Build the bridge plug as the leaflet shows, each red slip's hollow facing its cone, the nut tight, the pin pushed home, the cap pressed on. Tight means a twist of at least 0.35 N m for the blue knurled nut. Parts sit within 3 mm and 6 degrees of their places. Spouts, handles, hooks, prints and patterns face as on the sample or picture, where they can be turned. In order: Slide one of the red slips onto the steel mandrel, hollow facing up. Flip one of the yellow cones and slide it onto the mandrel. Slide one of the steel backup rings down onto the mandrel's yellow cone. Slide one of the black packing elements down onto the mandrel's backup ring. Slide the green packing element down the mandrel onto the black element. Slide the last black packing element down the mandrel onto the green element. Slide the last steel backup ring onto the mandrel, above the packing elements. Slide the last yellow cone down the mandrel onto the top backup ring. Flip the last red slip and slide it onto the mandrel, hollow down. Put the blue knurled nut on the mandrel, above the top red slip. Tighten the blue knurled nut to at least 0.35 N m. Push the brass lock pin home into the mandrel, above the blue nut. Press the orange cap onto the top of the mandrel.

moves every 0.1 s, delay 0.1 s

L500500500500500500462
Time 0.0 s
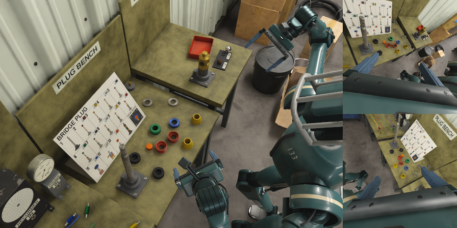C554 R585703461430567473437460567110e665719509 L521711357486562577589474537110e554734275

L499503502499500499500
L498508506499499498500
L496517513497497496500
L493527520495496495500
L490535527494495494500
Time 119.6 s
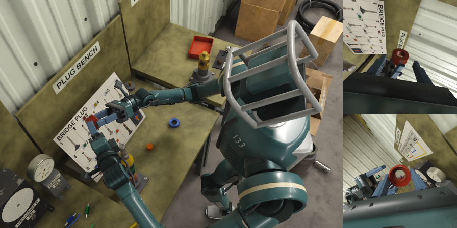C554 R437712398425481437437551558054e531762468 L438712387454526585476404516072e509737296

L490504516
L491504515
L493504513
L495503511
L497501506
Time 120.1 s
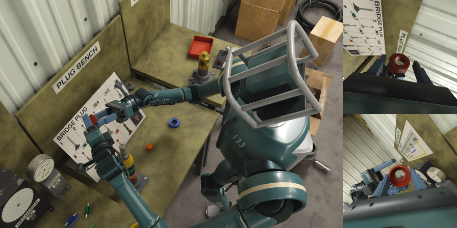C554 R437712398425480437437551558054e531762468 L434714395455526585476404516072e506736303

hold
hold
L501500500500500501477
hold
hold
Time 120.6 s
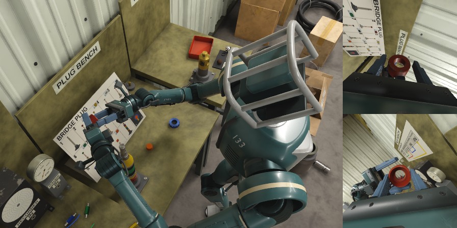C554 R437712398425480437437551558054e531762468 L433714396455525585477404516062e506736304

hold
hold
hold
L500500500500500500492
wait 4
R501499500500500501513
hold
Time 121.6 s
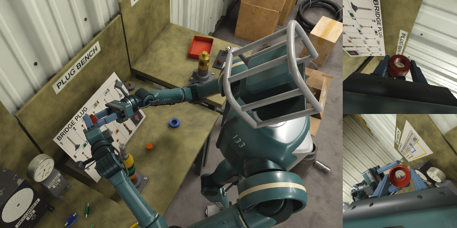C554 R437712398425480437437551558060e531762468 L433715396455525585477404516054e506736304

hold
L500498500
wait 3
R503501502
R506502505
R513503511
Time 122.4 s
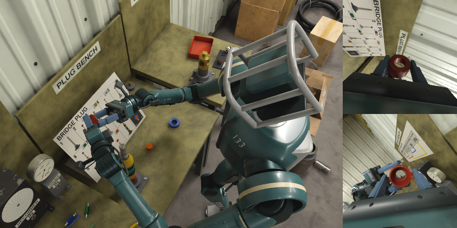C554 R437712399425480437437551559067e533762469 L433715396455525585477404516054e506736304

R518504516
R520505518
R519505517499500499500
R515504512 L502500498499500501500
R510503507500500500500 L505501496498501503500
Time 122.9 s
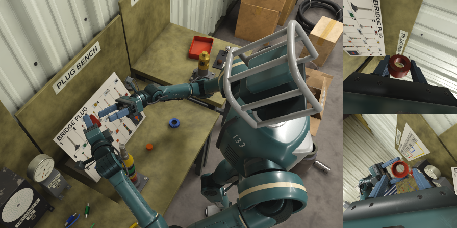C554 R447715407425480437437552558067e543763478 L433715396455525585477404516054e506736304

R505501503 L509503493496502507500
L513504490494503511500
L517505488492504514500
L519506486491505515500
L519507486490505515500
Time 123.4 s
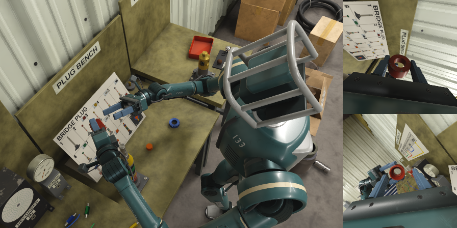C554 R448715408425480437437551559067e544762479 L439717392454526585495404527054e510738295

L518507487490505515500
L518506487490505516500
L518506486491505516500
L518507487491505515500
L517508487491504515500
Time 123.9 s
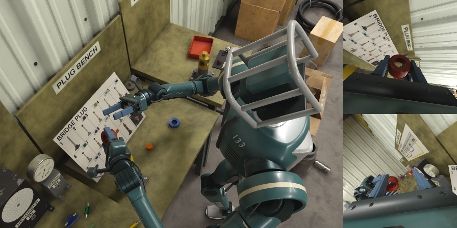C554 R448715408425480437437551559067e544762479 L449720384454529584525413543054e516739285

L517509487490504515500
L517509488490505515500
L515508488491505516500
L514510489491505516500
L513512490490505515500
